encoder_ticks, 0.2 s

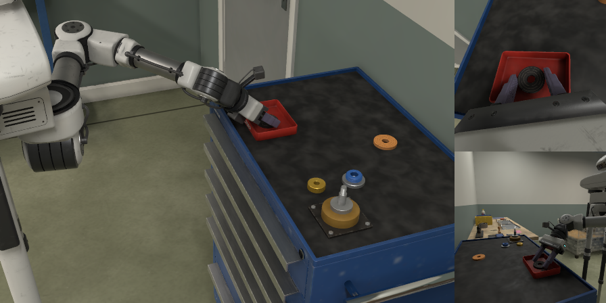R joints -74 98 92 129 -48 -66 103, 775 92 21, 74 12 -66, 17 -99 0, 54. Torso joints 638. Base. Camera 137 -1027 831, 35 74 -58, 90 -43 0
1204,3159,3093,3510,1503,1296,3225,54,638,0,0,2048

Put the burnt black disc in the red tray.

1204,3159,3093,3510,1503,1297,3225,67,638,0,0,2048
